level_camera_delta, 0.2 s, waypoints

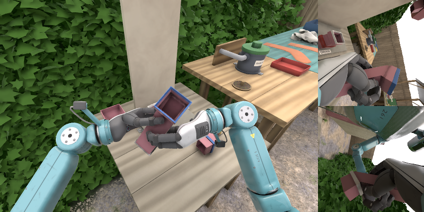R -10 319 264, -88 34 32, -44 -37 -82, 25, tips 15 26 124, 21 64 125, 4 66 125. L 9 267 277, 89 -34 -31, -42 -35 -84, 24, tips 13 -27 124, 20 -65 125, 2 -66 125. Base. Head -20 40. Camera 524, 0 64 77, 100 0 0

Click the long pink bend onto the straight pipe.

R500500499500500500484t508554467i498466481m500480491 L499500500500500500486t504471488i500520492m502512495 B500500500 E499500
